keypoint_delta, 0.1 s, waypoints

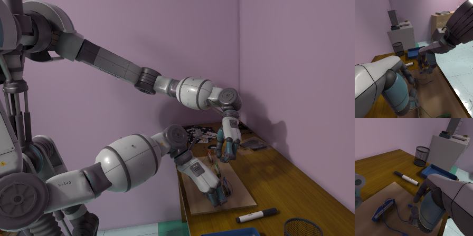R 84 510 720, 26 94 24, 45 10 -88, 3, tips 24 41 133, 27 75 136, 9 54 93. L 129 435 857, -36 93 -10, -25 1 97, 5, tips 24 -40 133, 27 -77 135, 9 -54 93. Base. Camera 535, -2 28 96, 100 8 0

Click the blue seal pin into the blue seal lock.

R499500500503501496499500504t500501500i500500500m500500500 L499500501502499493500499501t500500500i500501500m500500500 B500500500
